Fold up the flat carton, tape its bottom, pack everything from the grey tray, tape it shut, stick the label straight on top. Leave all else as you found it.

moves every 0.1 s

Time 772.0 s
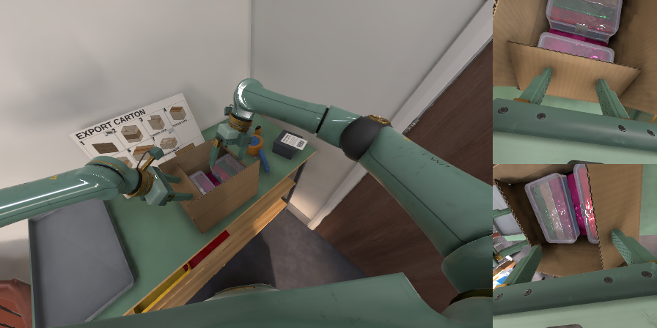C550 R480606338468591473570542558110e559556314 L450615320544582538565501424070e368556255 E493550

R484517488501500498500 L509518507
R488518491504500496500 L504515502
R492518493505500495500 L501513500
R493518493505500494500 L500514499
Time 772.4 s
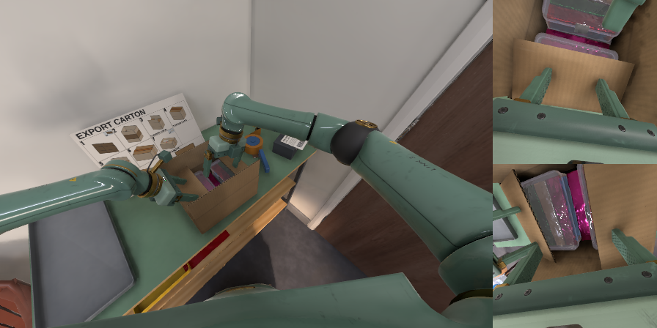C550 R475613335474594479572534560110e555559313 L452621322544581538565500424070e371560258 E493550

R493518494505500494500 L501514500
R493518495505500493500 L500513500
R494518496507500491500 L500509499
R496518496509500489500
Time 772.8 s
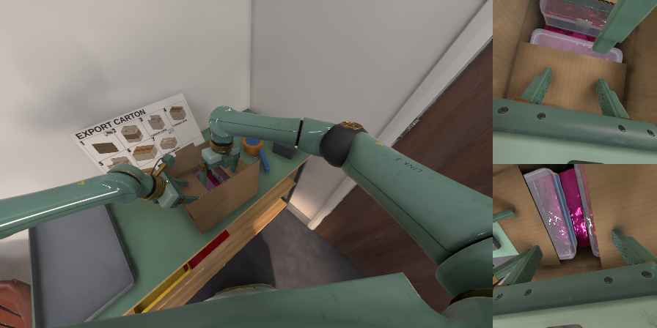C550 R473621333486598489576518563110e549559312 L452624322544582537565500424069e372562259 E493550

R497518497510500488500
R497516497509500489500 L498499499500500501460
R498510498506500493500 L495482499500500501460
L490462501500500501460
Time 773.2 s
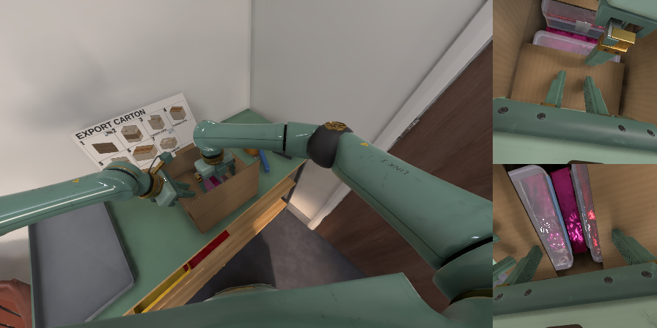C550 R472626332500600500577500564110e542559311 L451619322544582537565500424030e371561258 E493550

L489447502500500500471
L486441503
L479444512502500502500
L471452524504501504500
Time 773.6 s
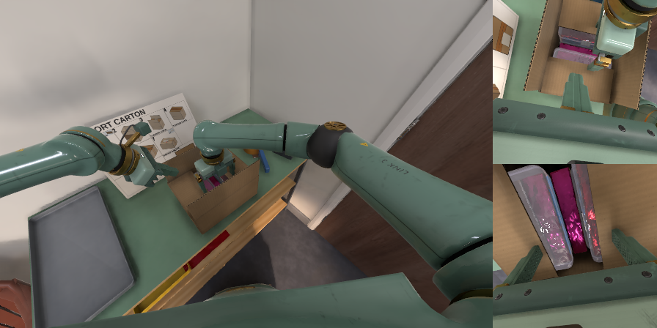C550 R472626332500600500577500564110e541559311 L444597326542582539565503424000e367550256 E493550

L465471538506501506500
L462491546508500507500
L465514543508500507500
L474530531506500505500
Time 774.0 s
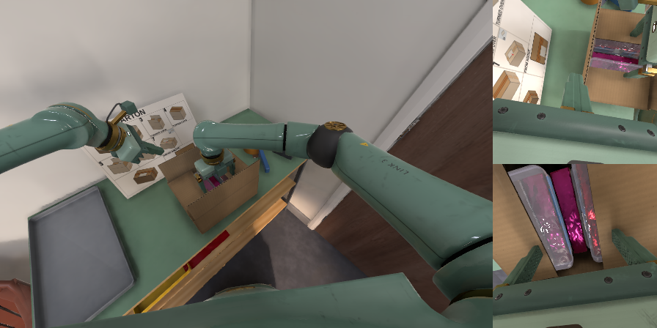C550 R472626332500600500577500564110e542559311 L430596343536581547563516424000e368548258 E493550

L494534507501499500500
L512529486496499496500
L522521473493500494500e499504496
L524515470492500493500
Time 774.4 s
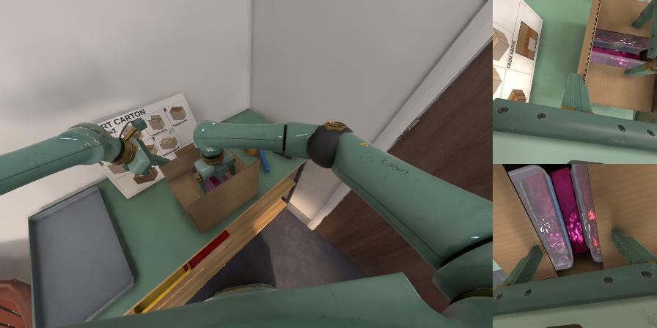C550 R472626332500600500577500564110e542559311 L434606338540581542564508424000e369553258 E493550

L522519473493500494500
L518527478495501496500
L512532485497501498500
L506533492
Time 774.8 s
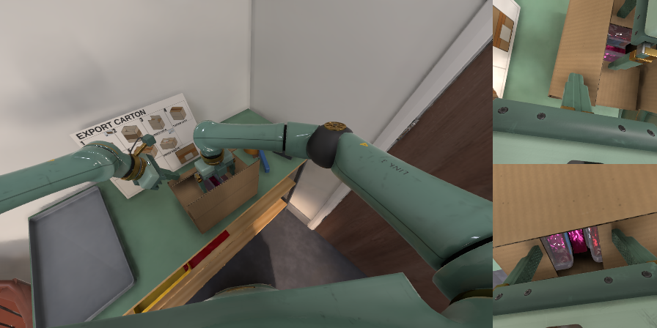C550 R472626332500600500577500564110e541559311 L441615331544581538564500423000e369556257 E493550

L502534496
L500532498499500501500
L499522499
hold
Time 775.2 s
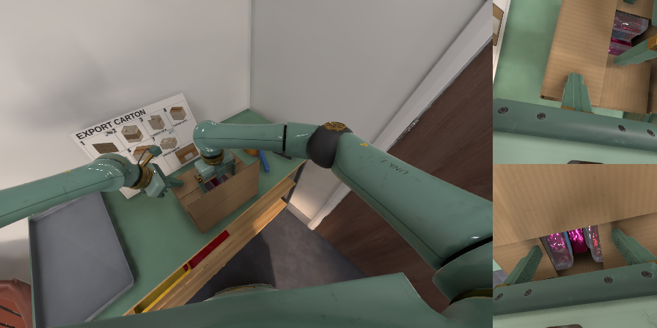C550 R472626332500600500577500564110e541559311 L441623330545581537564500423000e370560257 E493550

R500500500500500500500 L500501501500500500514
L500500501500500500505
hold
hold
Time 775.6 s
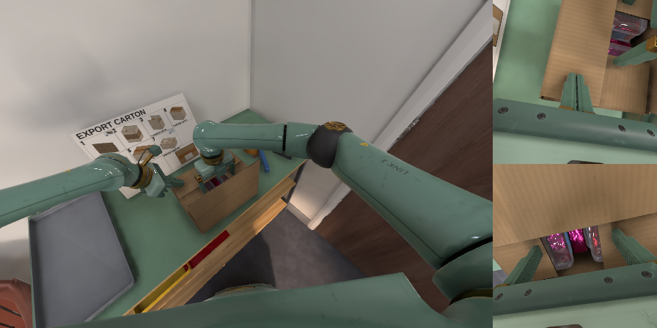C550 R472626332500600501577500564110e541559311 L442623330545581537564499423000e370560257 E493550

hold
R501479500500500500490
R502457499
R504440499499500501500
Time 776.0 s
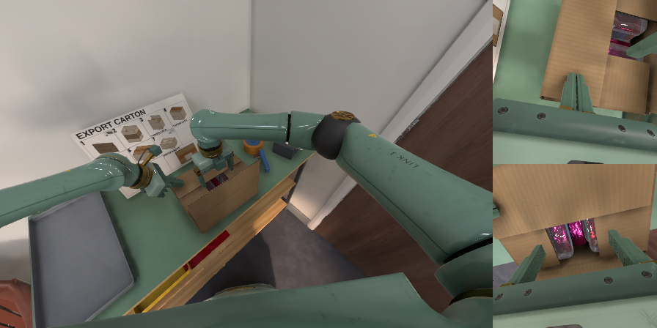C550 R473615332500600501577500564100e543554313 L442623330545581537564499423000e370560257 E493550

R507437495499500500460
R514444481499500500460
R523457466499500500460
R531479454499499500470
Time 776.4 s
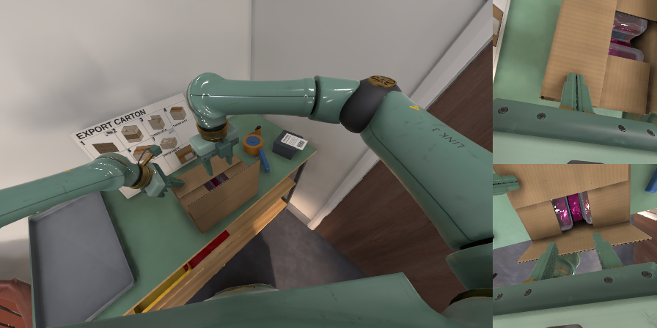C550 R480594322499600501577501564040e552539316 L442623330545581537564499423000e370560257 E493550

R531501451
R518526466499500499500
R501541488
R486534511
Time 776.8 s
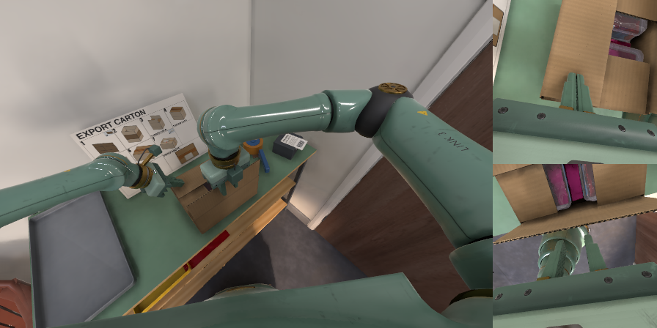C550 R485605311499600500576501565030e559542316 L442622330545581537564499423000e370560257 E493550

R477520525 L499503500
R476514529e475516497
R480518525e478519496
R486524519
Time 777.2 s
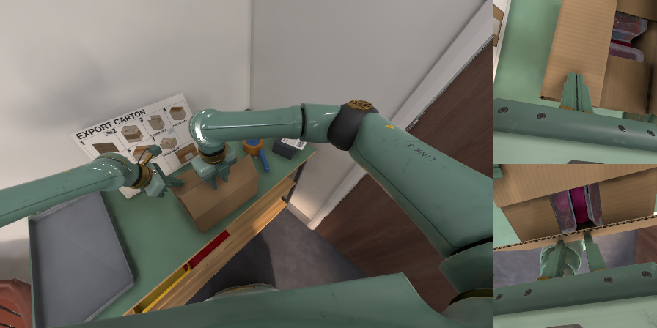C550 R476612322500600499576501565030e549549315 L442622330545581538564500423000e370560257 E493550

R490528513
R494531508501500500500
R498531504
R500521501
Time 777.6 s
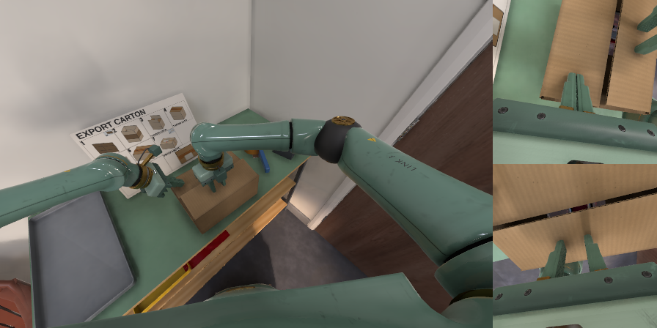C550 R473623325500600500576500565030e545556313 L442622330545581537564499423000e370560257 E493550

hold
R502504499
hold
R502501498 L498500501
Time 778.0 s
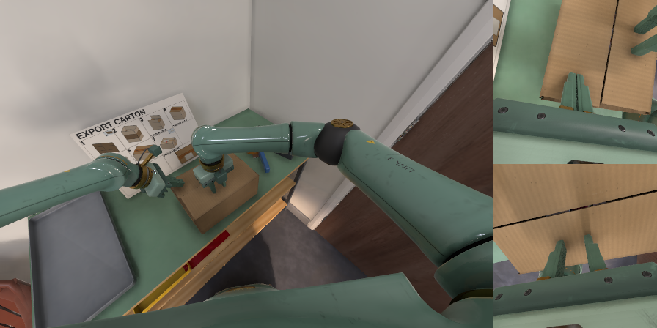C550 R473624325500600501576500565030e545558312 L442622330545581537564499423000e370560257 E493550

R506488494 L495491504
R509472490499500500520 L490478508500499502540
R512454491 L487463507500499502540
R514444498500501500500 L488451502500500501540
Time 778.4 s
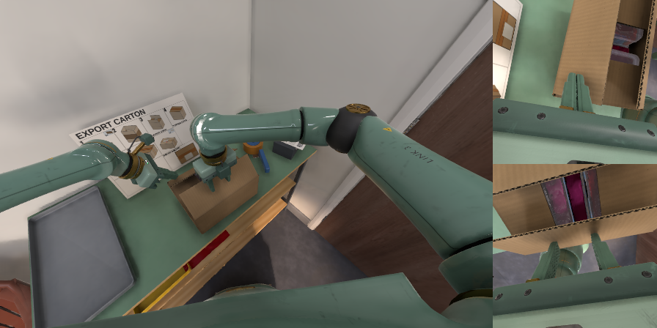C550 R477610322499600500576500565050e549551314 L438611332544582538565500424000e369556256 E493550

R521445514503503502500 L496447490500500500540
R529457531507505504500 L506450478500500500540
R538473545511507505500 L514460473500500500540
R543487552513508506500 L517472474500500500540
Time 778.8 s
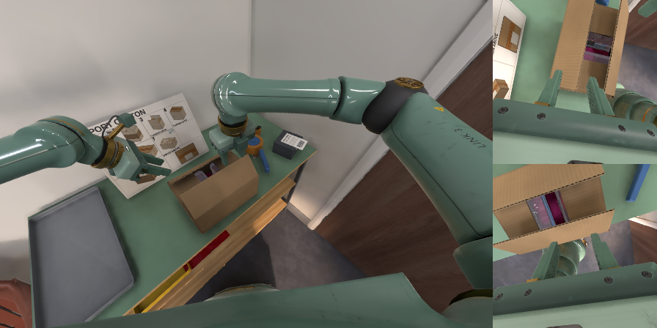C550 R490595336494599512581498558050e563540316 L440593323543582538565501424053e365547252 E493550

R545494555514508506500e544510494 L512485483499500500540
R545496556515509506500e542514491 L505494493499500500532
R543503557516510506500
R539512557516510507500
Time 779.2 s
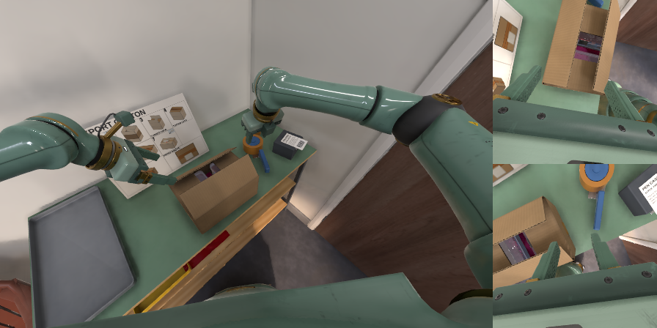C550 R507596359488593533588495547050e580545312 L442591321543582537565500424100e365546251 E493550

R531526554516509507500
R523538551517509507500
R517548547517509507500
R513552543516509507500
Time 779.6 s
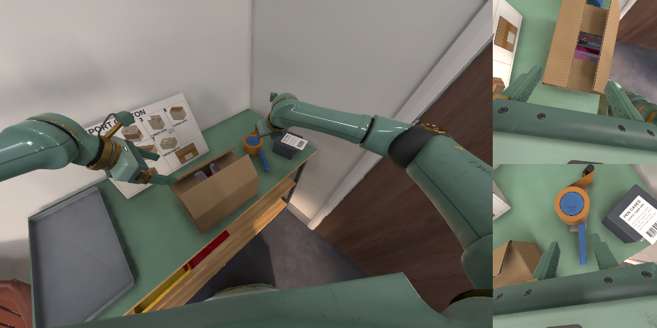C550 R516612380484582555594496533050e584558308 L442591320543582537565500424100e365546251 E493550

R510555535516509507500
R507558527516509507500
R504556515515508507500e484538487
R501549506512506506500e484533487
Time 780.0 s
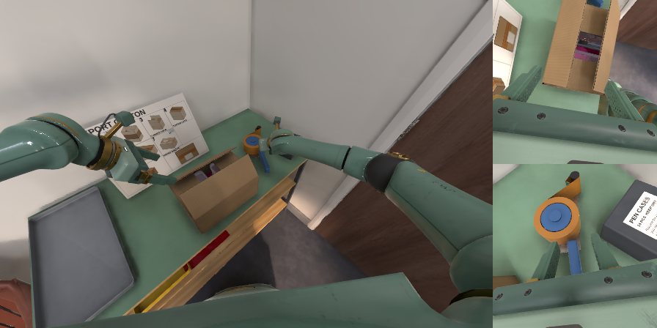C550 R519635391485568572598499521050e579574304 L442591320543582537565500424100e365546251 E493550

R499529500508503503500e490521491 L501500499
R498511498
hold
hold
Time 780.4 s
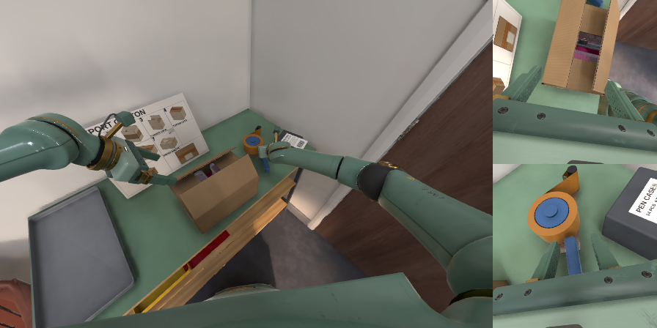C550 R519640390485564575598500519050e576579302 L442591320543582537565500424100e365546251 E493550

hold
hold
R493515503500499500500
R488530505
R488537505500499500500
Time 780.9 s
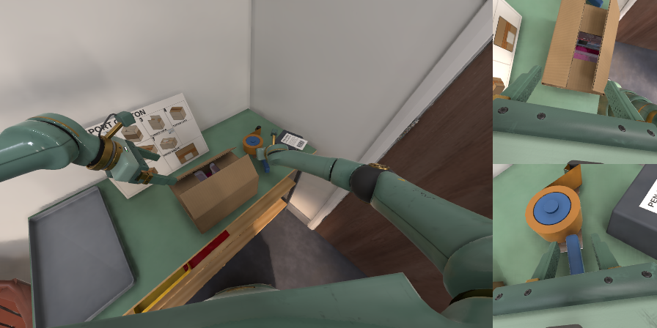C550 R516646392485564575598500520050e570581302 L442591320543582537565500424100e365546251 E493550

R494532504500499500460
R498519502500499500460
R500506500500500500464
hold
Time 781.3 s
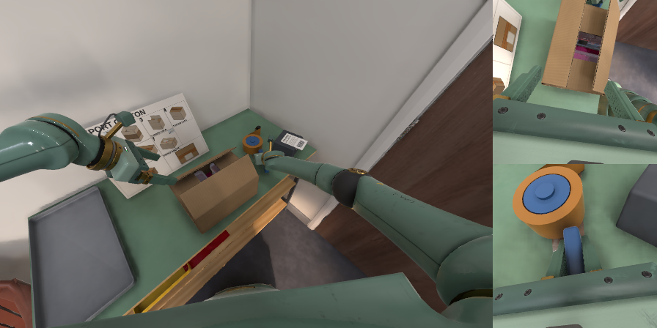C550 R515654393484564575598500521022e561584301 L442591320543582537565500424100e365546251 E493550

R500502499500500500500
hold
R500499499
R500484499
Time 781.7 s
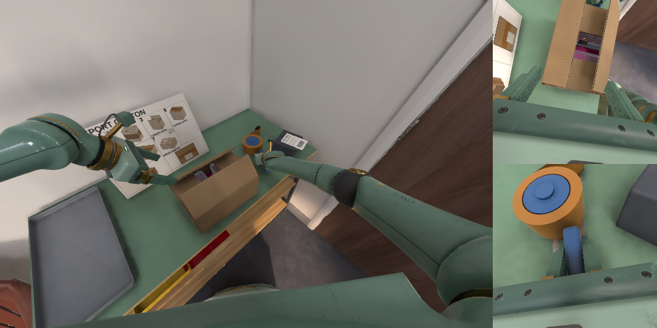C550 R515654393484565575598500521022e562584301 L442591320543582537565500424100e365546251 E493550

R500465500
R499447502e530479509
R499437503e528474511
R499432504e524473510
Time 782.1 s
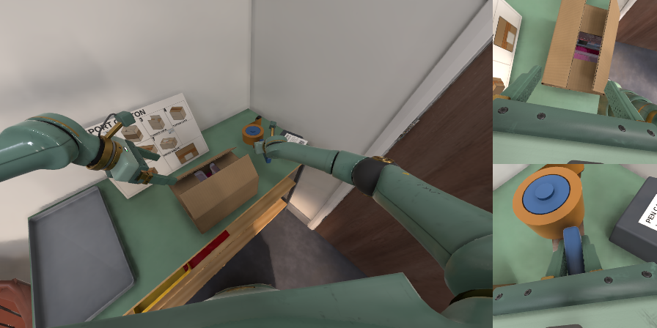C550 R515634393484566574598500521022e572577304 L442591320543582537565500424100e365546251 E493550

R498427505e520471510
R498426505e516470510
R498426505e512470510
R499427505e509468509
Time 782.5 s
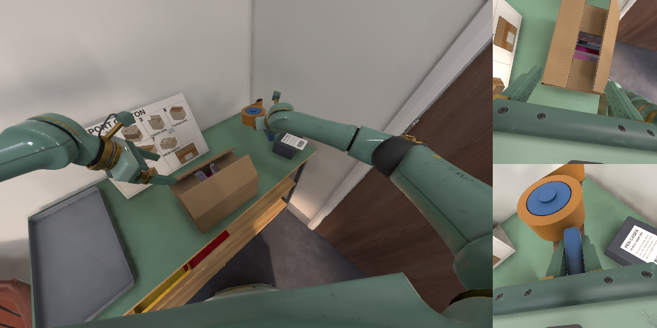C550 R514605395484566574598500521022e579564308 L442591320543582537565500424100e365546251 E493550

R498427504e506468508
R499434503e504471506
R498443503e501476505
R499465502e500486503
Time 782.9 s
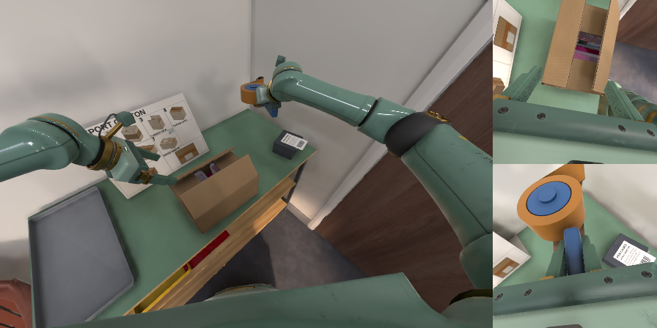C550 R514581397484566574598500521022e581552311 L442591320543582537565500424100e365546251 E493550

Re501495501
hold
hold
hold
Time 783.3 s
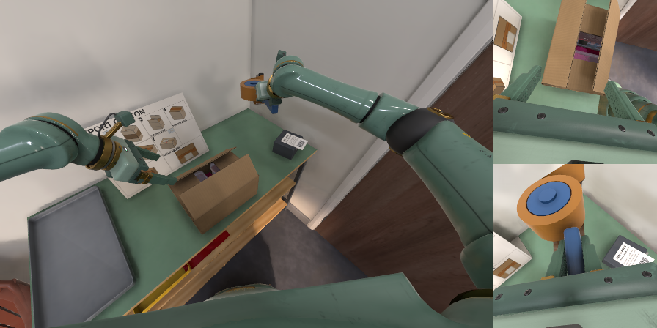C550 R514580397484565574598500521022e581551311 L442590320543582537565500424100e365546251 E493550

R500497499 B497504506
B491510516
B484516527
R496495496502500501500 B478522536
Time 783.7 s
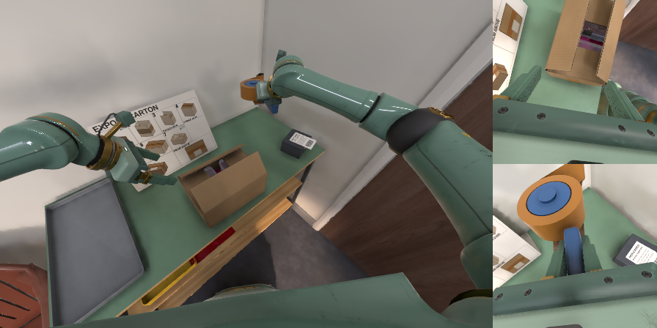C550 R514580397484565574598500521022e583551311 L442590320543582537565500424100e366546254 E493550

B473528544
B469531551
B467533554
B466534555
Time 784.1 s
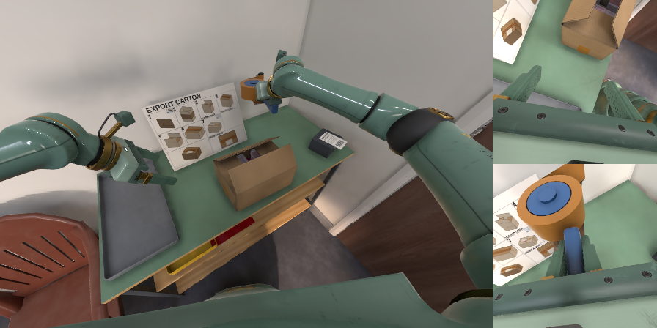C550 R514580397484565574598500521022e584551311 L442590320543582537565500424100e368546255 E493550

R501498499502500501500 B467533554
B470530550
B474526543
B480521534
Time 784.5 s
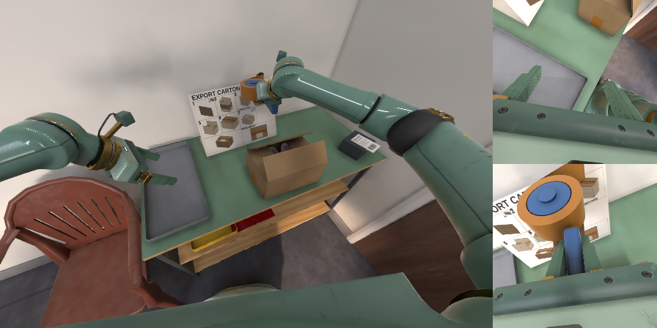C550 R514580397484564575598500521022e584551311 L443590320543582537565500424100e367546254 E493550

B485516525
R501498500 B492508513
hold
hold
